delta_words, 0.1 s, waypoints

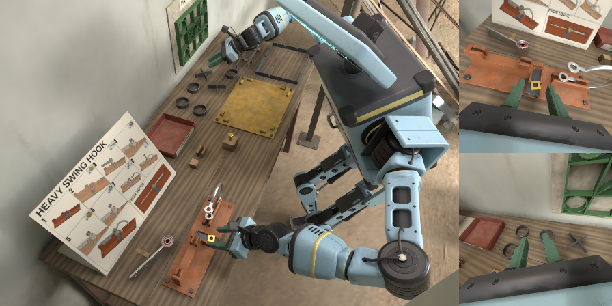R -73 833 1196, -81 58 -4, -5 0 100, 30. L -29 937 439, -73 62 28, 36 0 93, 44. Base. Camera 1001, 1 77 64, 100 -1 0

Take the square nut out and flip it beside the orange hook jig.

R right 1 L left 1 down 5 away 6 tipaway 1 ccw 7 tipleft 1 B500500500
